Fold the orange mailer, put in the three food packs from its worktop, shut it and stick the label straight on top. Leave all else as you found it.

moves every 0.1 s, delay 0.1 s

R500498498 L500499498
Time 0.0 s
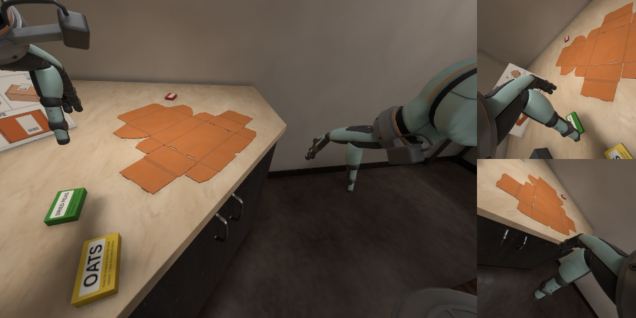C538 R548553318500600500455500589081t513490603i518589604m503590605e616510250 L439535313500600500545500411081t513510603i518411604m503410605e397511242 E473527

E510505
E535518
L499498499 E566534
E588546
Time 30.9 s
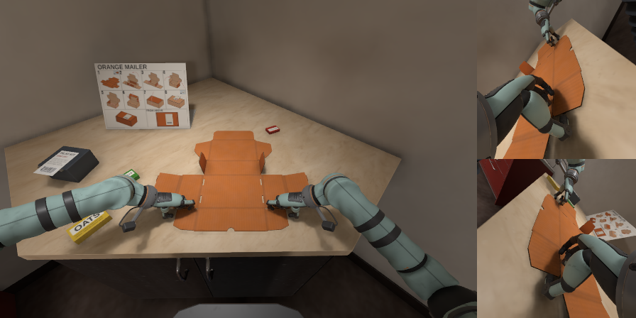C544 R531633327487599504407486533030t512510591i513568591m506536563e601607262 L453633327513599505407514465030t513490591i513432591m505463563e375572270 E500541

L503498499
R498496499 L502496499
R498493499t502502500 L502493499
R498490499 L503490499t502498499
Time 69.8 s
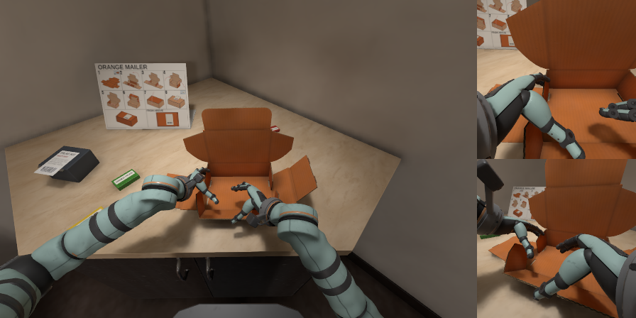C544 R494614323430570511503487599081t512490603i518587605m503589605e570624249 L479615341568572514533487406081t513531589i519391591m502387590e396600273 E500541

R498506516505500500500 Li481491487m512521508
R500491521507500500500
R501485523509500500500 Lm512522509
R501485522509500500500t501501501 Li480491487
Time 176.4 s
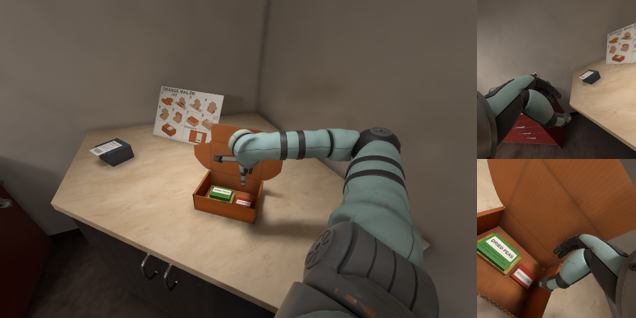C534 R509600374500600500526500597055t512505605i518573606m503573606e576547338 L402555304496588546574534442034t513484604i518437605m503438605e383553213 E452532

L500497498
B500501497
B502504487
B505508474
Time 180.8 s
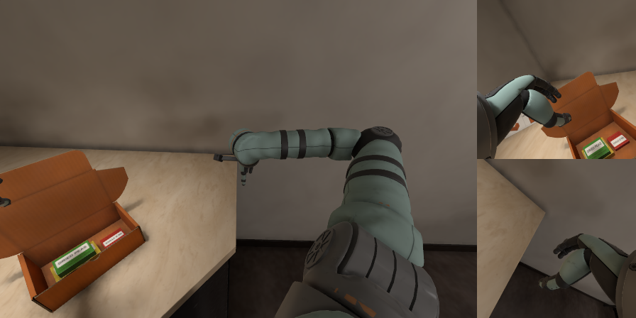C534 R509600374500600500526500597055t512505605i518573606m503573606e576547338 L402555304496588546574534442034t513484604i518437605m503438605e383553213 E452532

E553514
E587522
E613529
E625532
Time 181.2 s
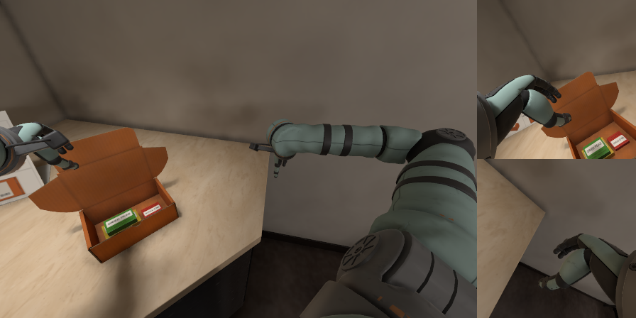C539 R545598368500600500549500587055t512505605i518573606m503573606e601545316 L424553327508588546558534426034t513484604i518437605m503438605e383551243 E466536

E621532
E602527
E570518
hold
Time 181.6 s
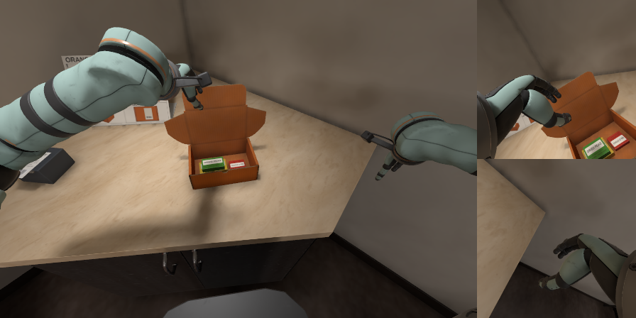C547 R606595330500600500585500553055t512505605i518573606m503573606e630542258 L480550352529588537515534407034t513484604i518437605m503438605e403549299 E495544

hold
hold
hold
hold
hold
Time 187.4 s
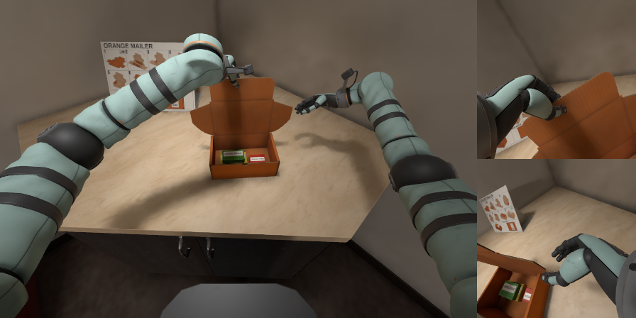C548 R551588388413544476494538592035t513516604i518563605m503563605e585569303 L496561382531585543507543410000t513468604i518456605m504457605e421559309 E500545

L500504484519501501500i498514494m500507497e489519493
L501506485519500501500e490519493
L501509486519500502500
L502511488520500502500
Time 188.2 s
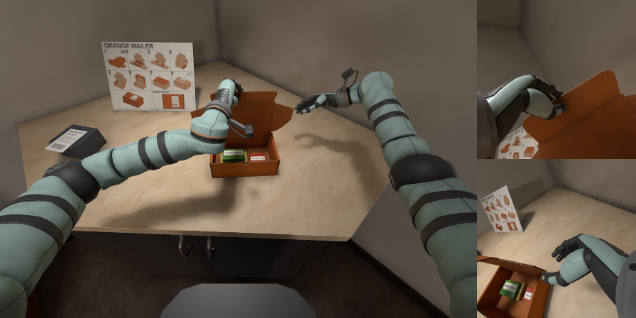C548 R551587389413544477494538592035t513516604i518563605m503563605e585569304 L497565373529551581505584446000t516467604i524456606m504458605e415575303 E500545

L501517494519500502500e501517492
L500517496519500502500t500485494m500509495e503516493
L499517497519500501500e505514494
L499516498519500501500
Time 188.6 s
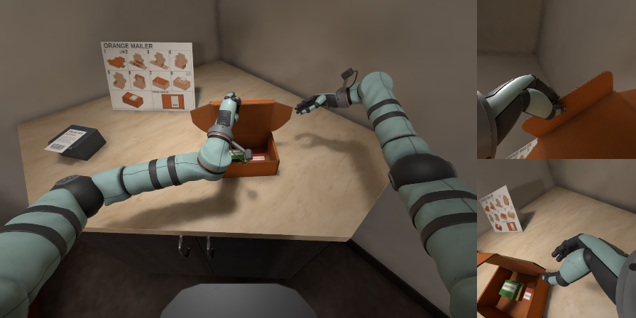C548 R551587389413544476494538592035t513516604i518563605m503563605e585569304 L497571370528526593502596472000t513466603i516456605m503456606e415583299 E500545

L498516499519500501500i501513494m502510495
L498516500518500501500
L498513500514500501500
L498506500507500501500
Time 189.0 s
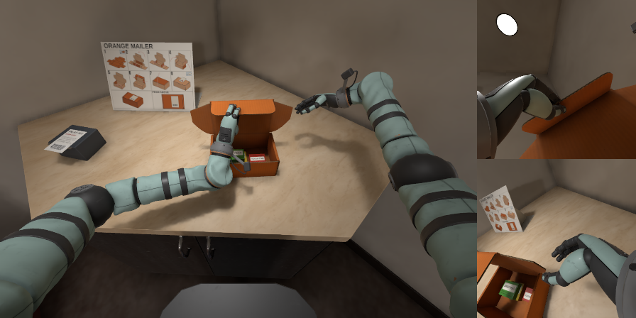C548 R551587389413544477494538592035t513516604i518563605m503563605e585569304 L497577370528499596500600501000t512468604i514457605m503457606e419588297 E500545

L498502500t502482493m501509495
hold
hold
R499498497 Lt501490496i502507497m501505497
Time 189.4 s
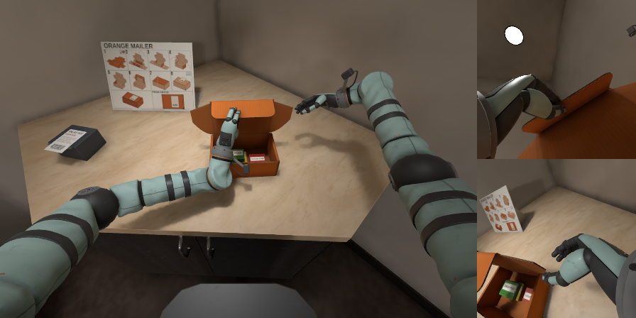C548 R551587389413544477494538592035t513516604i518563605m503563605e585569304 L497579370528493596499600507000t512468604i514458605m503457606e420589297 E500545

R500498495 Lt500499500i500501500m500501500
Lt500501500i499499500m500499500
R499499498 L499498497498500500500t500502500i499499500m500499500
L500493482492500499500t500502499i499499499m500498499
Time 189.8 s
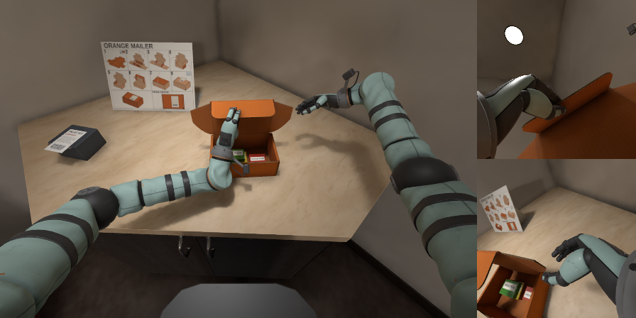C548 R552587388413544477494538592035t513516604i518563605m503563605e586570303 L497579370528493596499600507001t512469605i514456605m503455606e420589297 E500545

L500486469486500498500t500503500i499499499m500498499e483501493
L497476475484501496500t500508500i500491499m500490499e483495497
L493468488484503494500t500513500i501484499m500485499e486490501
L492464498484504493500t500512500i504480499m501486500e488486504
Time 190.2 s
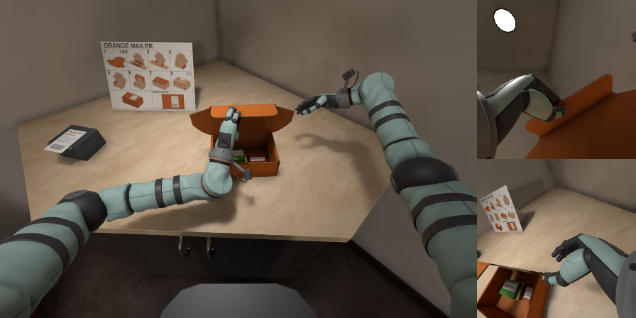C548 R552587388413544476494538592035t513516604i518563605m503563605e587570303 L497573361528510595503599489009t512473604i513452605m502451605e414589295 E500545

L491461503484504493500t500507500i503489500m501492500e491483506
L490462504484504492500i503497501e491481507
L487465504485504492500i501502501e491480507
L484468505485504492500e489479505
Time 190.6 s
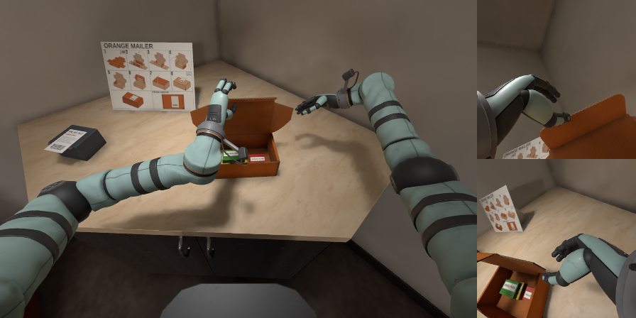C548 R552588388413544476494538592035t513516604i518563605m503563605e586570303 L494558361537529588512593464035t512483604i517435605m503437605e409582297 E500545

L482472507484504492500e488477504
L479477509484504492500
L475482510484504492500
L472487511484504492500
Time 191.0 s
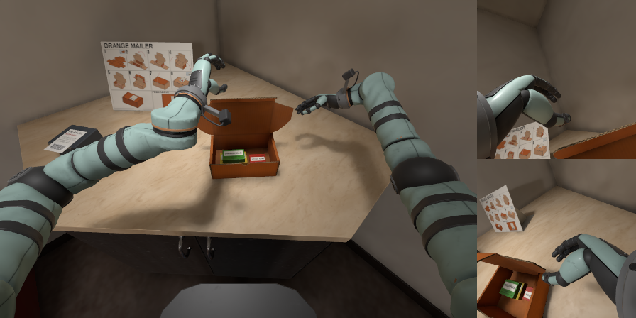C548 R552587388413544476494538592035t513516604i518563605m503563605e586570303 L485546365548546575520577440034t512484604i517437605m503437605e401570298 E500545

L470491513484504493500
L469495514484504493500e475475489
L468499514483504492500
L469503513483504492500
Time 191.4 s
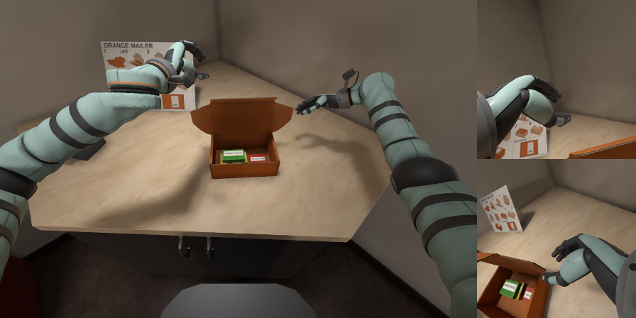C548 R552587388413544476494538592035t513516604i518563605m503563605e587570303 L474544370557555561523560424034t512484604i517437605m503437605e393562294 E500545

L471507512484504492500
L474512511484504492500
L478516510484504493500
L482519509484504493500
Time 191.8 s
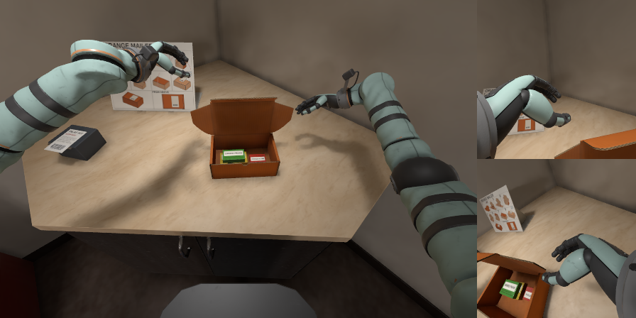C548 R552587388413544476494538592035t513516604i518563605m503563605e587570303 L462547376568561542524536410034t512484604i517437605m503437605e386555289 E500545

L485523507484504492500
L488527505484504492500
L490530504484504493500
L492533503484504493500
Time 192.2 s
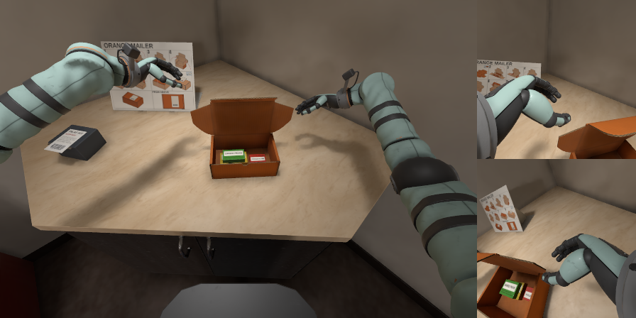C548 R552587388413544476494538592035t513516604i518563605m503563605e587570303 L455558379577560522521510403034t512484604i517437605m503437605e384554288 E500545

L494536503484504492500
L494536503484504492500
L494536503484504493500
L494535503484504493500
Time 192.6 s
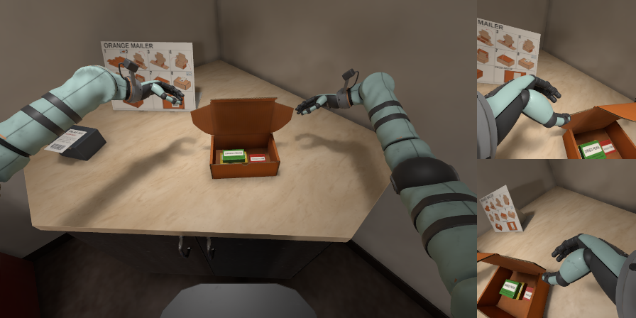C548 R552587388413544477494538592035t513516604i518563605m503563605e587570303 L452574380585553503514483402034t512484604i517437605m503437605e387560289 E500545

L495533502485504493500
L497520500491503496500
L500505499497501499500
hold
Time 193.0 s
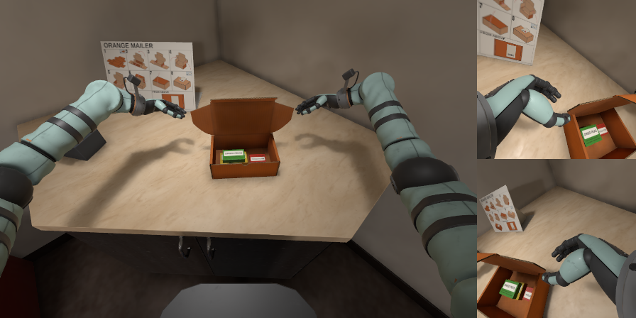C548 R552588387413544476494538592035t513516604i518563605m503563605e587570302 L450587381589544488505463407034t512484604i517437605m503437605e393566292 E500545

hold
hold
L500499499
hold
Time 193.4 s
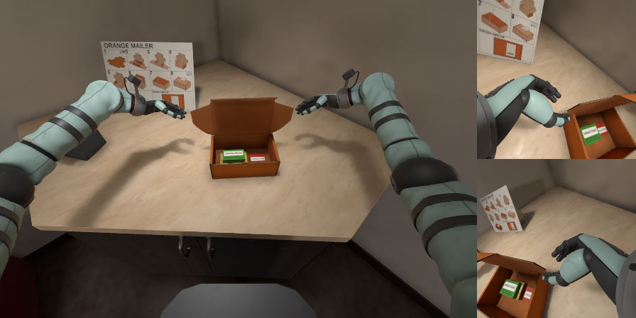C548 R552587388413544477494538592035t513516604i518563605m503563605e587570303 L450587381589543488506462408034t512484604i517437605m503437605e393566293 E500545

R501499498
hold
R501498498
hold
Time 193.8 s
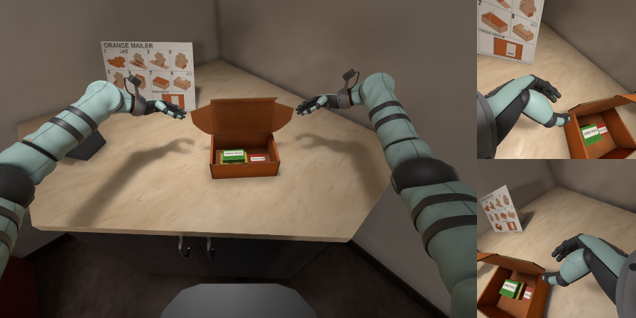C548 R552588387413544476494538592035t513516604i518563605m503563605e587570302 L450588381589544488506462408034t512484604i517437605m503437605e393566293 E500545

hold
R488498496t500505500i500495500m500495500 L512498499t501495500i500504500m500505500
R476498495 L523498499
R473498495t500505500i500495500m500495500 L527498499i500505500m500505500
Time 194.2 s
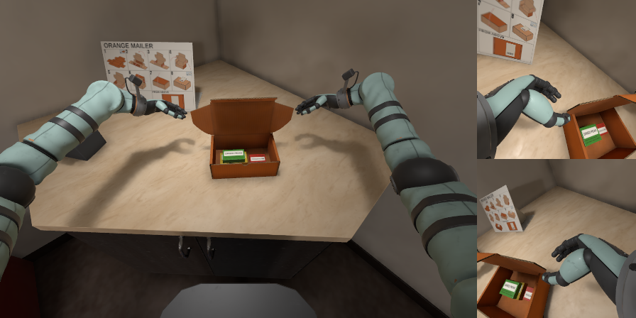C548 R550587387413544476494538592033t513517604i518562605m503562605e587571302 L452588381589543488506462408032t512483604i517438605m503438605e394566293 E500545

R476499496t500504500i500495500m500495500 L525498498t500496500i500505500m500505500
R485499496t500504500i500495500m500495500 L516498498i500504500m500505500
R495498497t500504500i500495500m500494500 Lt500497500i500505500m500505500
Rt500504500i500495500m500494500 Lt500496500i500505500m500505500
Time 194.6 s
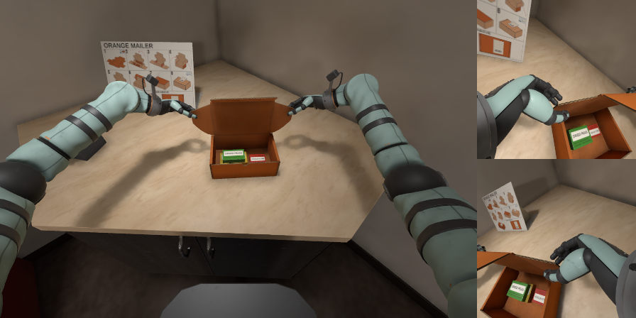C548 R540588386413544477494538592020t513522605i518555605m503555605e585575301 L462588381589544488506462408021t513478604i517444605m503445605e396567295 E500545

Rt500504500i500495500m500494500 Li500505500m500505500
Rt500505500i500495500m500494500 Lt500496500i500505500m500505500
Rt500505500i500495500m500496500 Lt500496500i500505500m500505500
Rt500505500i500495500m500500499 Lt500496500i500505500m500505500
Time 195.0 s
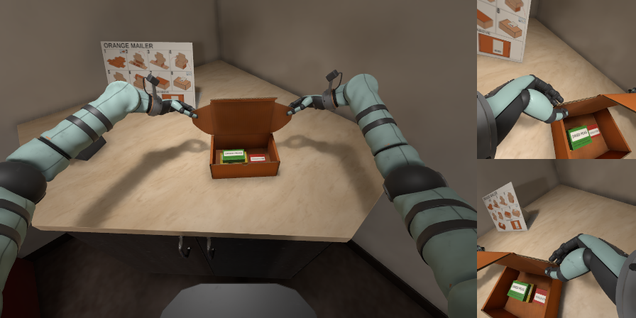C548 R540587386413544476494538592009t513527605i518549605m503549606e585575301 L462587381589544488506462408011t513474604i517450605m503451605e396567296 E500545

Rt499500500i500494500 Lt500496500i500505500m500505500
Rt500503499i500498499m500496499 Lt500501500i500506500m500500499
Rt501507498i499497498m501494499 Lt500496499i500502499m500502499
Rt501511496i499495496m501493498 Lt501492497i500503498m500503498
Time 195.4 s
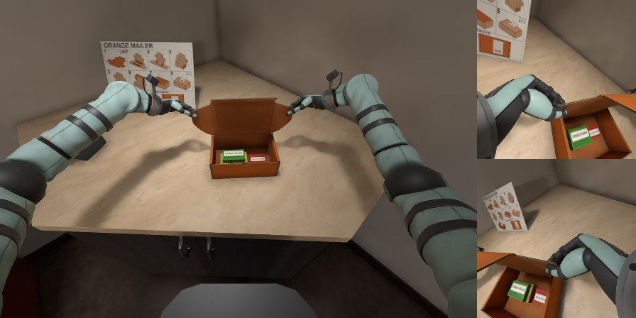C548 R540587386413544476494538592003t513530605i518543606m503548606e585575301 L462587381589544488506462408005t513472605i517457606m503453606e396567295 E500545

Rt501511496i500498497 Lt501488496i500504497m500505498
Rt501513496i500496497m500493497 L501498498t501490497
Lm501506497
Ri500496499
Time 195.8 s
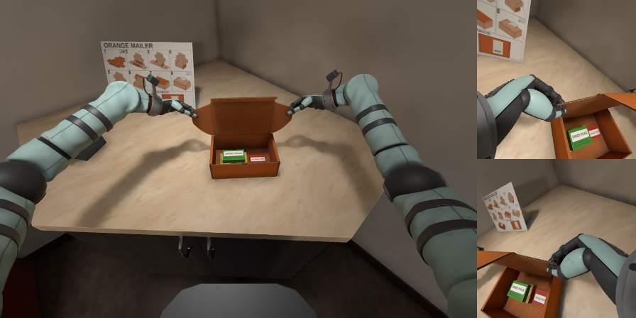C548 R540588386413544477494538592001t512531604i517542604m504547606e585575301 L462587381589544488506462407001t513470604i518458604m503453606e396566295 E500545

hold
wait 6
Rt502511496m500492497
hold
hold
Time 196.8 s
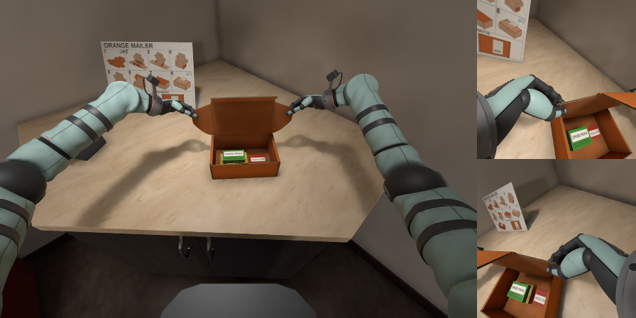C548 R540587386413544477494538593000t512531604i518541604m503547606e585575301 L462588381589544488506462407001t513469604i518458604m504454605e396567295 E500545

hold
Rt502512496i499498499m501492496
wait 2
R500499494500508500500 L501499493500492500500
R500499489500516500500 L502499488500484500500
R500499485500518500500 L503499484500481500500
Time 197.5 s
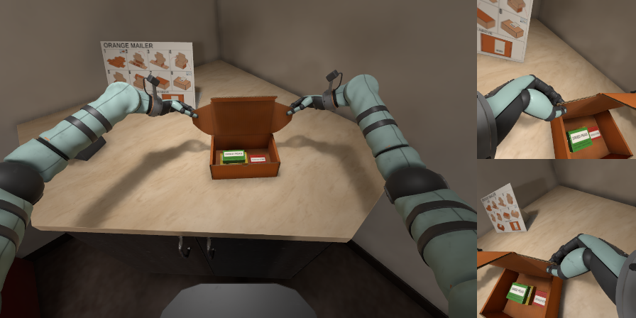C548 R540588385412544481499537593001t512531604i517541604m503546606e587577299 L462588380590544492510462408001t513469604i518458604m504454605e394566294 E500545

R499500484500518500500 L504499484500481500500t502491497
R497500485500517501500e511517482 L506500485500482500500
R495501486499517501500 L507501486499482500500
R494501486499518501500t503512496i500499500m501490495 L510501486499482500500
